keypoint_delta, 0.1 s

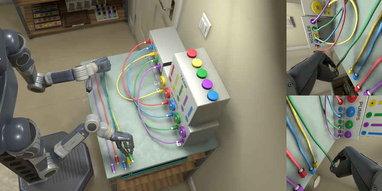R 8 1256 403, 33 65 -69, 90 0 43, 0, tips 15 37 124, 16 58 125, 7 45 64, -10 42 57, -22 41 52. L -149 1253 913, -12 65 75, -99 0 -16, 0, tips 15 -37 124, 16 -56 126, 7 -45 64, -10 -43 57, -22 -42 51. Base. Camera 2194, 5 87 50, 100 -6 0

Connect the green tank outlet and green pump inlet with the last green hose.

R497485505526501512523501518t500506498i501494498m500500500r500500500l501499501 L502478483519500504529500499t500491497i501509497m500500500r500500500l501501501 B500500500
